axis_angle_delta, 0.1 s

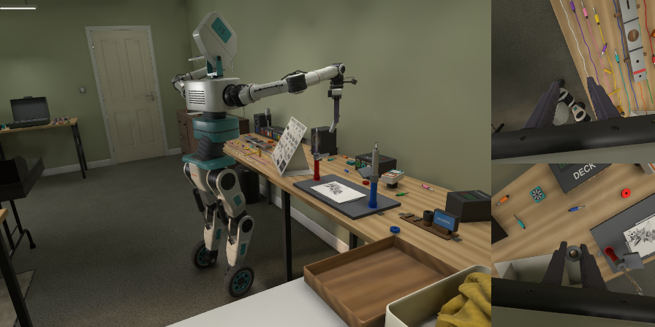R 449 -541 277, 0 0 -100, -82 -57 0, 23. L 373 398 339, -1 0 -100, 87 -49 -1, 52. Base. Camera -965 -1514 576, 60 75 -29, 77 -64 -7

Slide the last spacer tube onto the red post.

right position: 0.0 0.0 0.1; rotation: -0.44 0.88 0.16 0.1; gripper: 0.0
left position: 0.0 0.0 0.0; rotation: -0.27 -0.96 0.09 0.2
base: 0.0 0.0 -6.0
